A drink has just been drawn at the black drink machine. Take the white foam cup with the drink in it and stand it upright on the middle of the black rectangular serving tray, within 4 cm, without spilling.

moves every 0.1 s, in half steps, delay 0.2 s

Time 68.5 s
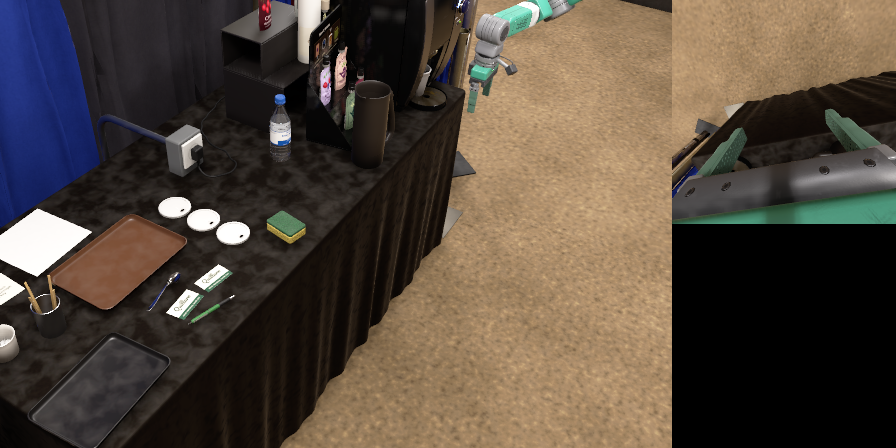C540 R611761711500600500449500414110e671706774

hold
B500503500
B500512500
B500525500
B501538500
B501548500
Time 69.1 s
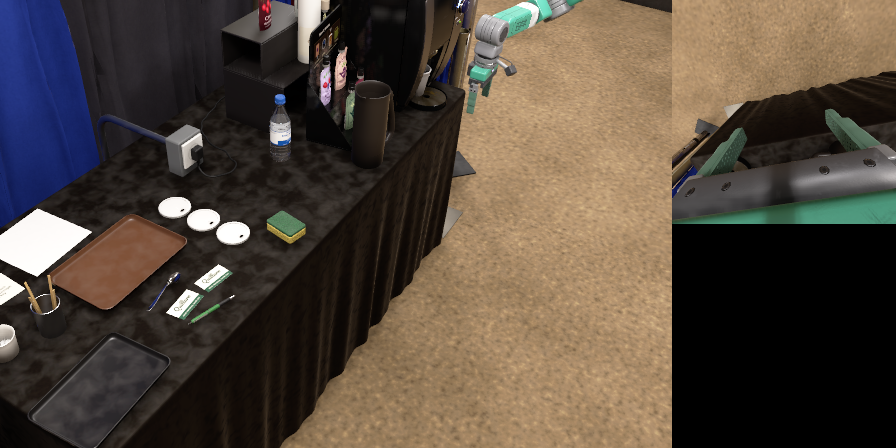C540 R609761707500600500449500414110e669706770

B501557500
B501563501
B501566501
B501566500
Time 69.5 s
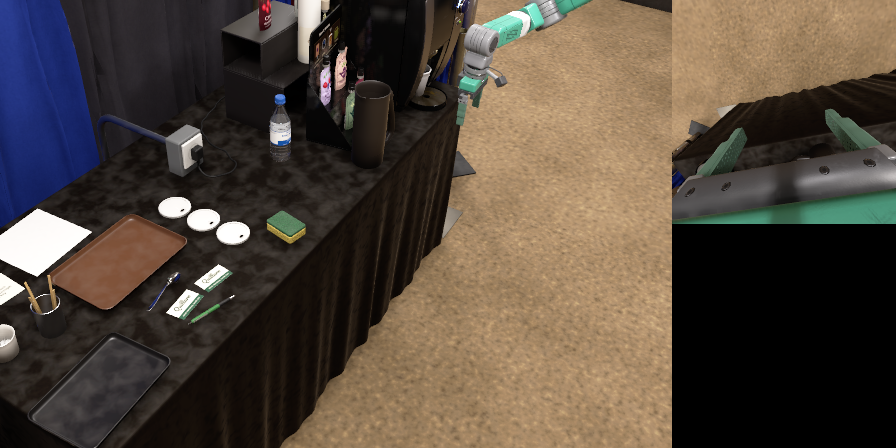C540 R597761688500600500449500414110e656706750

B501564500
B501560500
B501553500
B501545500
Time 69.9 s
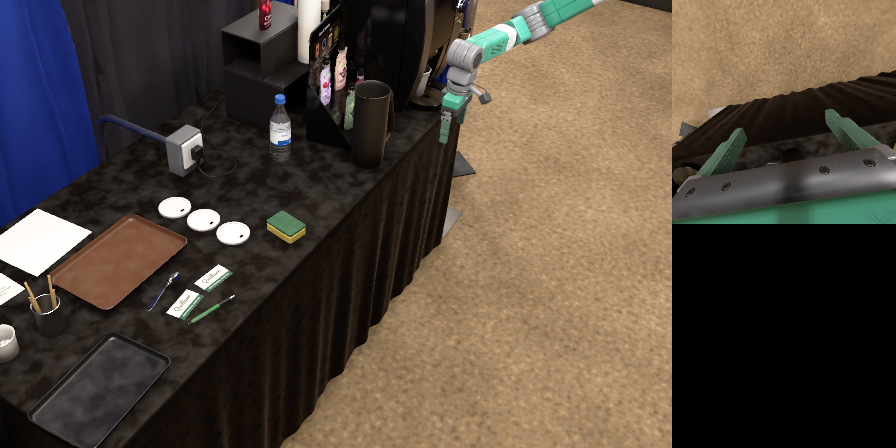C540 R583761664500600500449500414110e642706727

B500533500
B500521500
hold
hold
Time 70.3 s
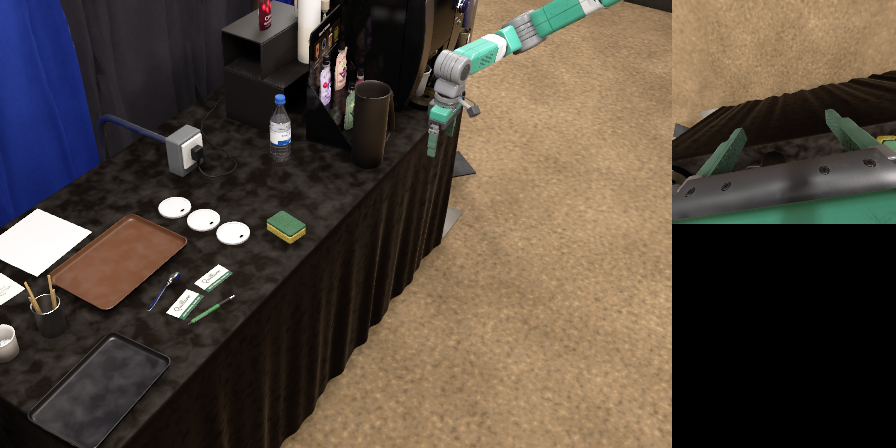C540 R575761651500600500449500414110e634706714

hold
hold
hold
hold
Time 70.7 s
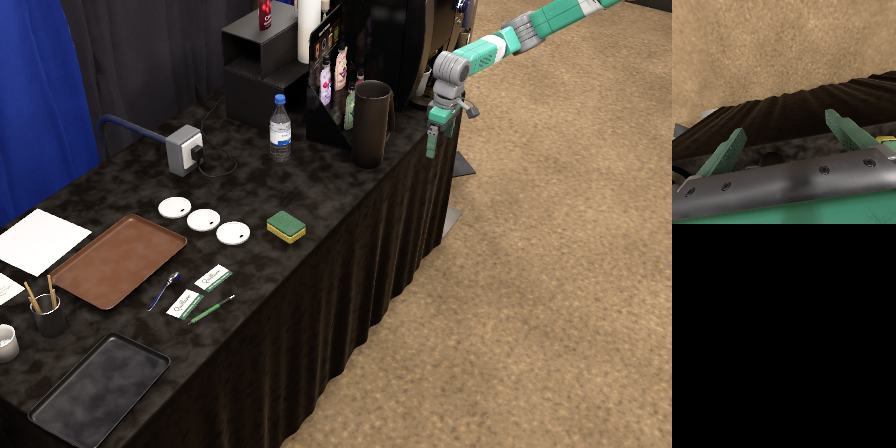C540 R575761651500600500449500414110e634706714

R500504500
R500512500e500512500
R500526500e500528500
R500540500e500542500
R500552500e502546499
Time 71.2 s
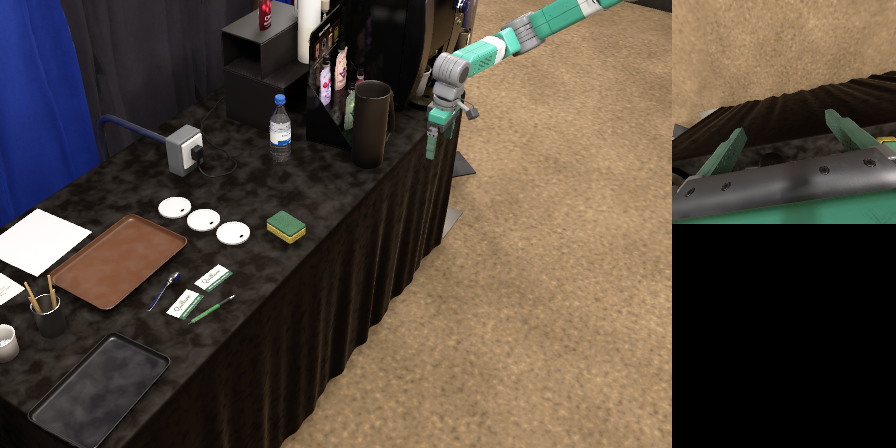C540 R575764651500600500449500414110e634708714

R500554500e502546499
R500550500e502546499
R500544500e500544500
R500542500e500544500
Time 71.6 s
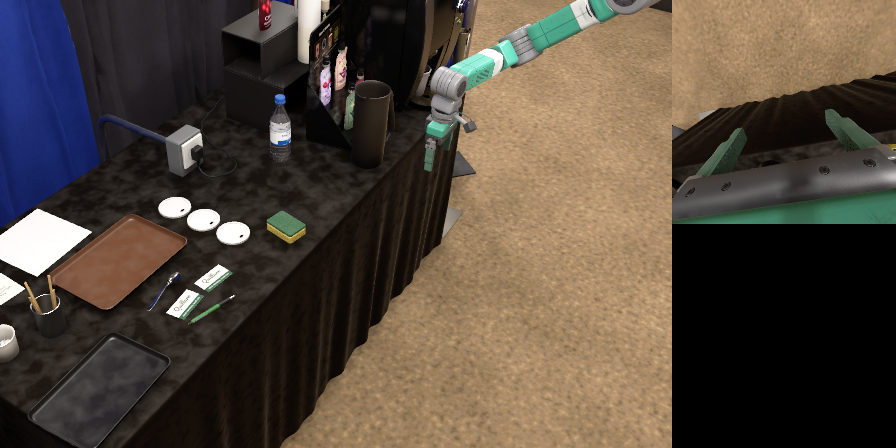C540 R575774651500600500449500414110e635718714

R500542500e500544500
R500544500e500544500
R500544500e500544500
R498542501e498544501
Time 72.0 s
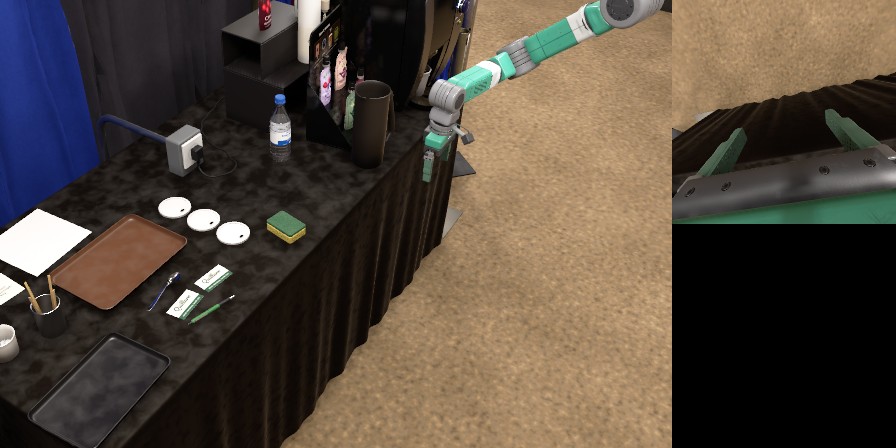C540 R575783651500600500449500414110e635727714

R500544500e500546500
R500544500e500546500
R500536500e498542501
R498520501e497528502
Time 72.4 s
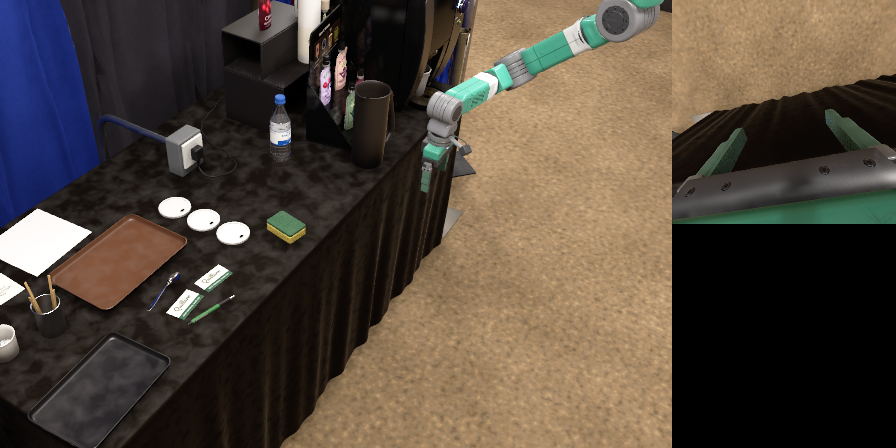C540 R575792651500600500449500414110e635736714

R500506500
hold
hold
hold
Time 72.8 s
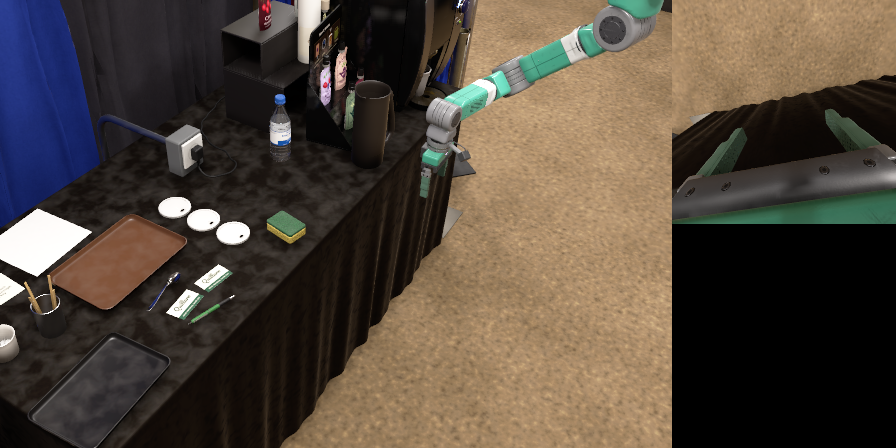C540 R575795651500600500449500414110e634740714

hold
R505502516501488502466
R512502539502476503500
R521502570505458504500
R525502589506442505500e540468575
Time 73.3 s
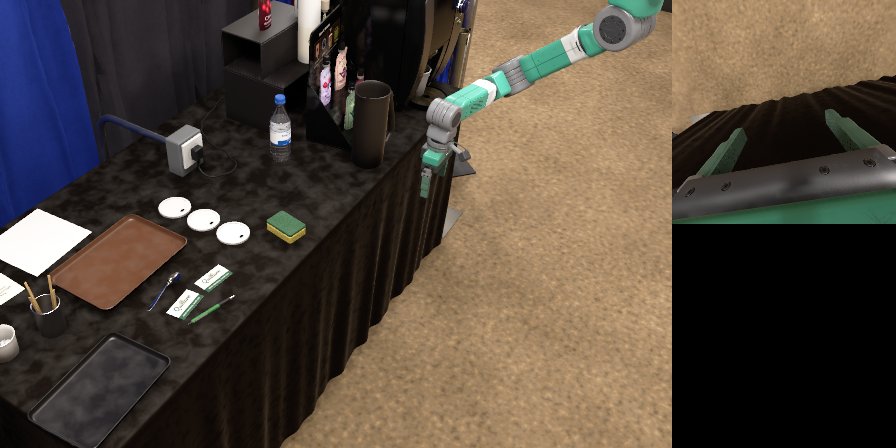C540 R575795653499600500454500411098e636739717

R527502605509432506500e547454588
R531504613510428507500e554446590
R531504613513428507500e556440586
R531502613519428508500e556432580
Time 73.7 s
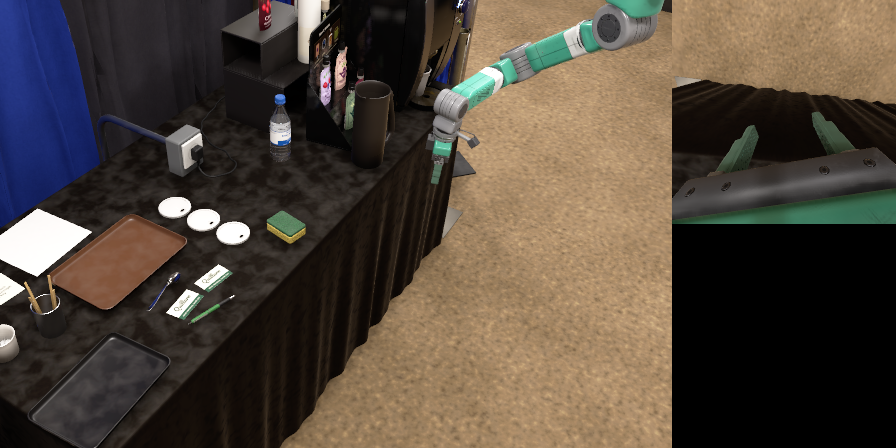C540 R580795672494600504493504400076e646731734

R528500612522428509500e556426573
R528502609523430510500e558422566
R527502608526432511500
R527500608530432510500
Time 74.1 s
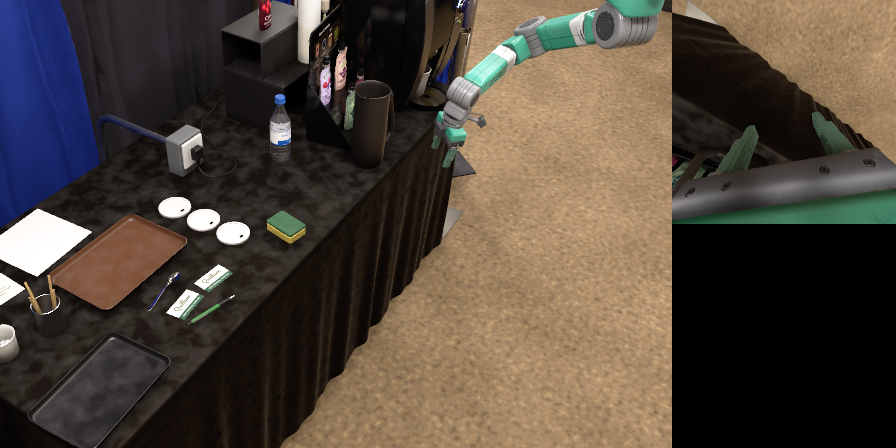C540 R586796695483598511542517411076e657716749

R525500609534434509500
R525500609534436509500
R527500608539438508500
R526498606543440507500e537436519
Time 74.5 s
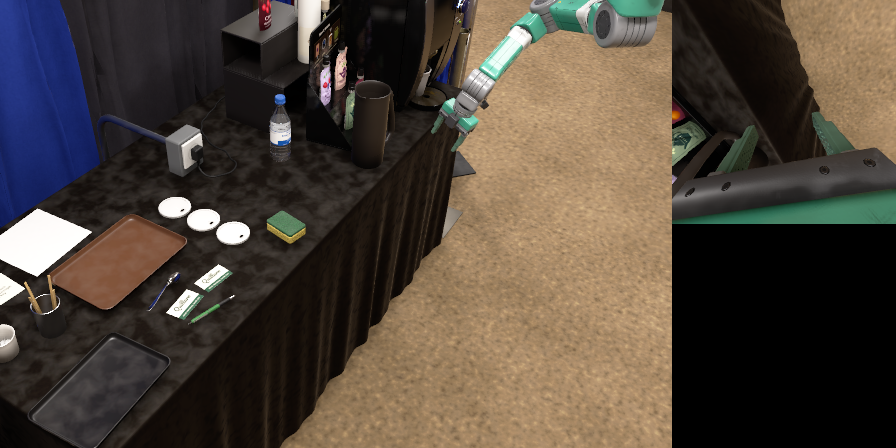C540 R591796717468593521575538445076e668701758

R524498605546440508500e551456514
R524498605546444508500e583492507
R529498604550448507500e607522499
R526496601555452506500e612540488
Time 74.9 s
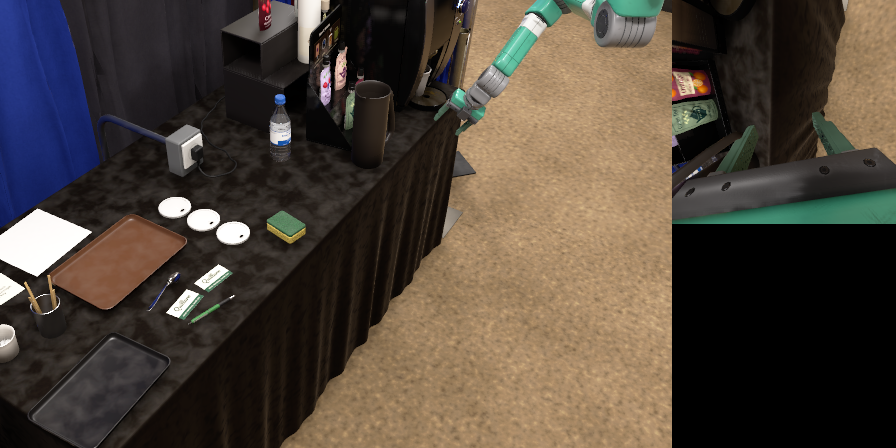C540 R596796739452583530586551495076e680692761

R523496603559454505500e614550478
R524496605561456504500e602548472
R525496602564460504500e591546468
R523494603566464505500e584558458
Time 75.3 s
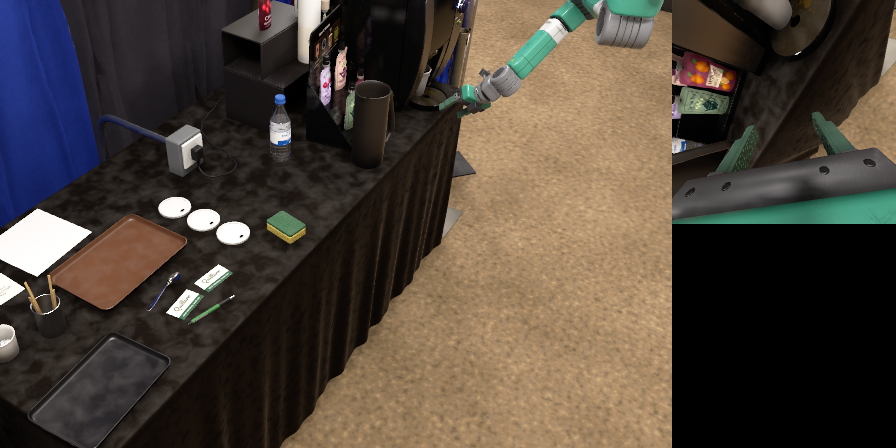C540 R601795759437567540577547543076e701700758

R524494597565470503500e582576445
R523492593564474504500e569578442
R520494575551480504500e546564452
R514496555538484504500e531554459
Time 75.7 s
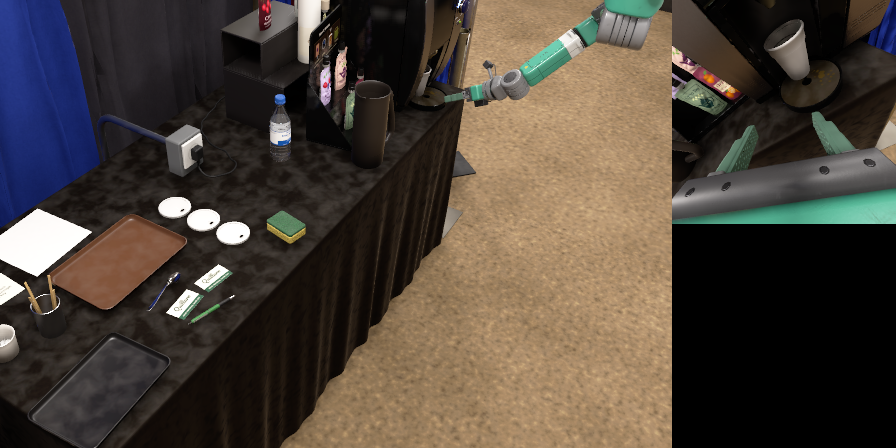C540 R606794780425545548561520576076e717712749

R507496532524490502500e522544466
R505498519514496502500e515532473
Re506518485
R500500503501500502500
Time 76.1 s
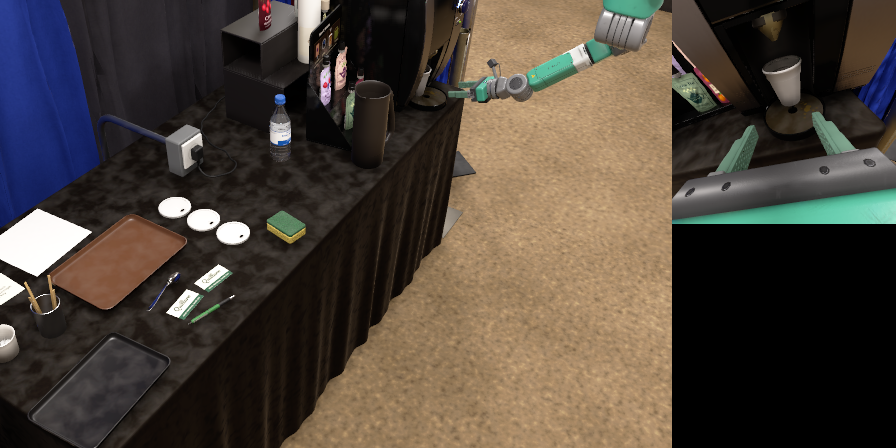C540 R609793789419532549552501585076e721721743

hold
hold
hold
R489502508
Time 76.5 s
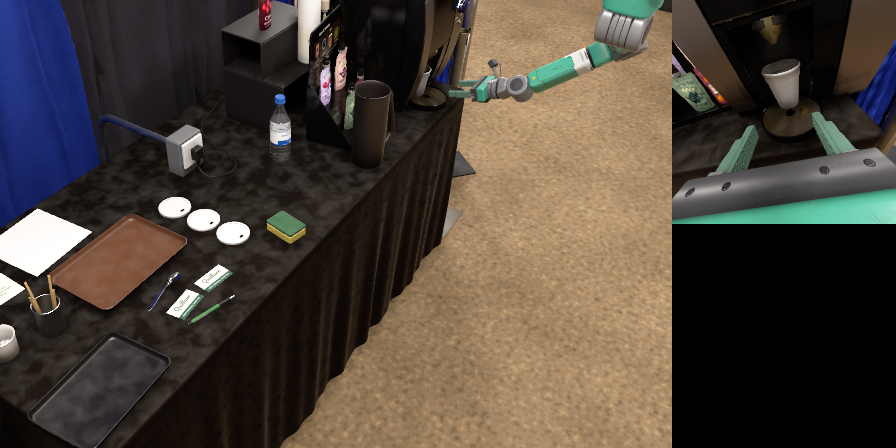C540 R609793790419531550552500585076e722722742

R476508521
R457516536
R446522544
R438520547
R440516546
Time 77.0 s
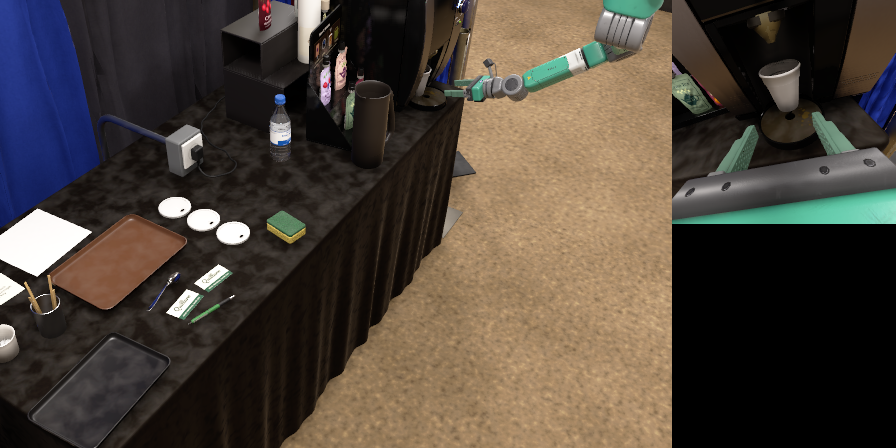C540 R603795795419531550552500585076e713725744

R449510539
R462504526
R479502516
R489500508
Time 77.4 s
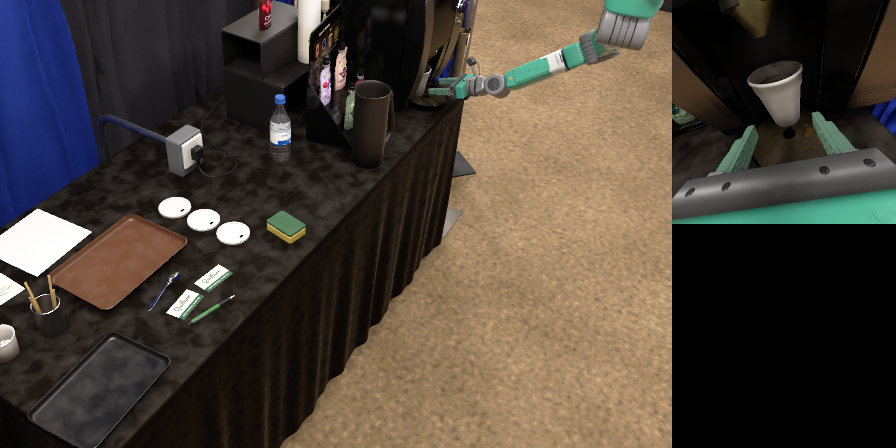C540 R591798803419531549552500585076e701727746

R494500505
hold
R498500501
hold
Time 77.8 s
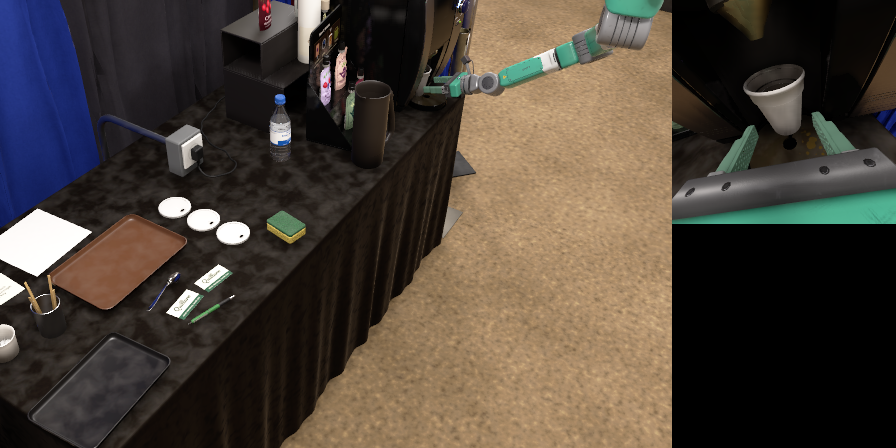C540 R589798805419531550552500585076e699728746

hold
R489502506
R478504511
R466506518
R464506522502500499500
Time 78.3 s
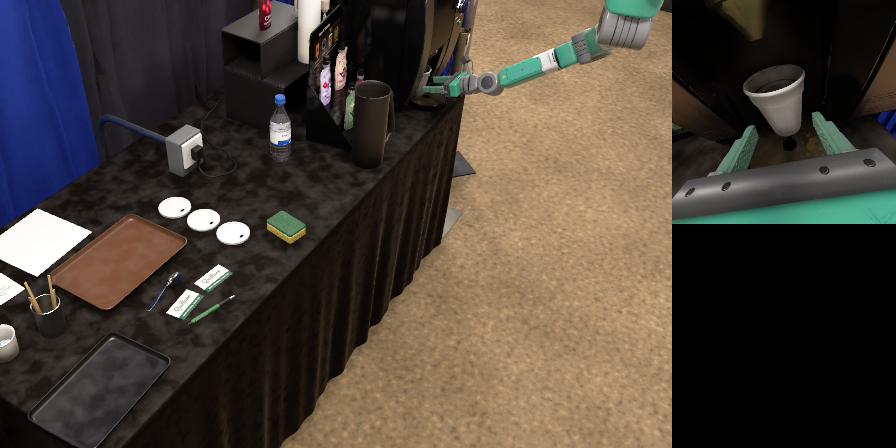C540 R588799806419531550552500585076e696728747

R467504523
R470500520
R479500516
R486500508
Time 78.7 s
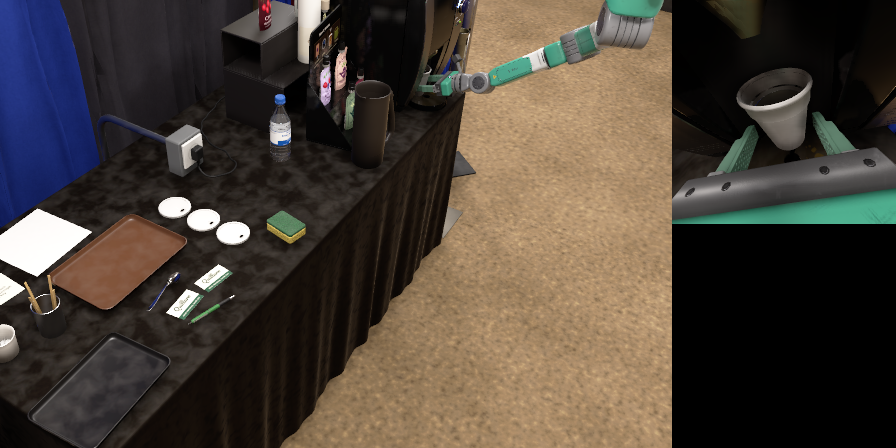C540 R581799810419531550552500585076e687728747

R495500504
hold
hold
R500500500500500500497
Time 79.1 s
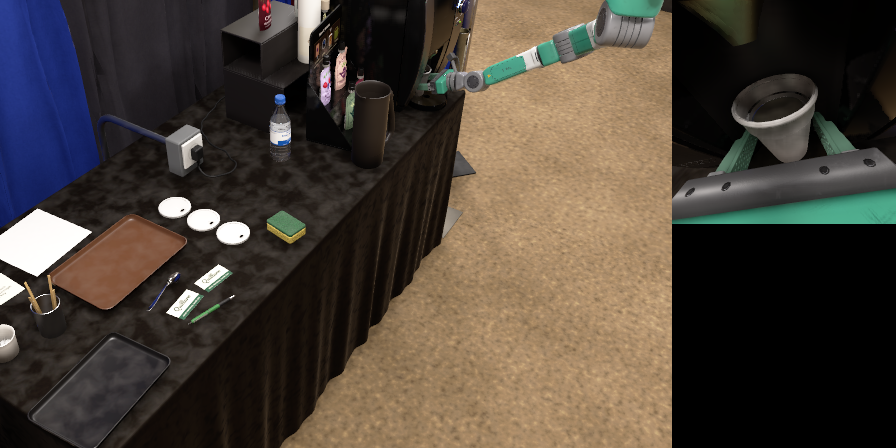C540 R578799811419531550552499585076e684728748

R500500500500500500496
R500500500500500500497
hold
R500500500500500500497
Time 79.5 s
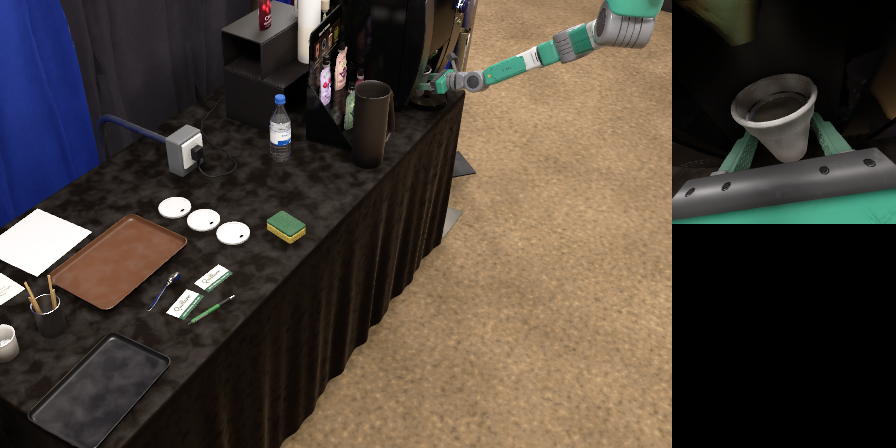C540 R578799811419531550552499585070e684728748

hold
hold
hold
R503488498
R510478493498500501497
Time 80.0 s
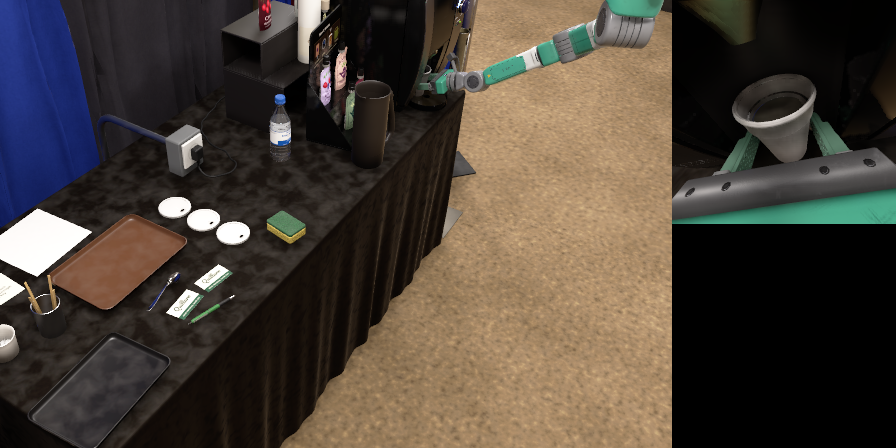C540 R578800811419531550552499585068e684728748

R523476487500500503496
R535484481501500502508
R555490466
R570492454
